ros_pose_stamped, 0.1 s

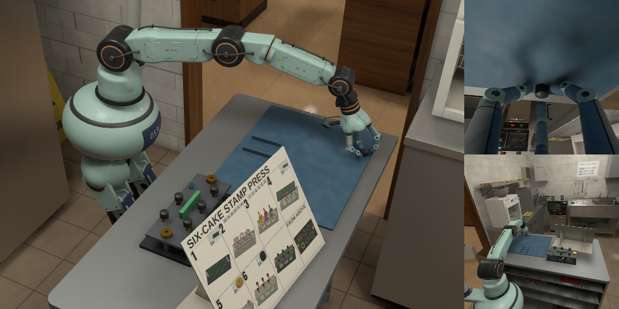R 795 24 28, 40 1 -92, 43 88 19, 34, tips 0 -24 146, 21 13 146, -22 13 147. Base. Camera 859 -1611 1211, -23 76 -61, 95 30 2
pose: {position: {x: 0.7950, y: 0.0240, z: 0.0275}, orientation: {x: 0.239, y: 0.950, z: 0.053, w: 0.195}}
gripper: {position: 0.0338}
thumb: {thumb_x: 0.0000, thumb_y: -0.0243, thumb_z: 0.1459}
index: {index_x: 0.0212, index_y: 0.0129, index_z: 0.1463}
middle: {middle_x: -0.0220, middle_y: 0.0128, middle_z: 0.1469}
base: {forward: 0.0000, left: 0.0000, turn_left: 0.000}

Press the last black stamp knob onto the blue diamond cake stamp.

pose: {position: {x: 0.7949, y: 0.0241, z: 0.0255}, orientation: {x: 0.239, y: 0.950, z: 0.053, w: 0.194}}
gripper: {position: 0.0298}
thumb: {thumb_x: 0.0000, thumb_y: -0.0214, thumb_z: 0.1470}
index: {index_x: 0.0182, index_y: 0.0098, index_z: 0.1473}
middle: {middle_x: -0.0170, middle_y: 0.0098, middle_z: 0.1469}
